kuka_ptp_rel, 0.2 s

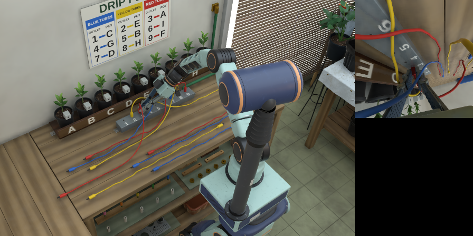R joints 18 60 11 79 48 53 -122, 651 79 65, 16 70 -70, -97 24 2, 12. Torso joints 367. Base. Camera -536 780 1486, 54 -41 -73, -58 -82 4

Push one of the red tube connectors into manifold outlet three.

PTP_REL {A1 0.02, A2 -0.09, A3 0.02, A4 0.08, A5 0.00, A6 0.00, A7 0.00}
GRIP(0.4)
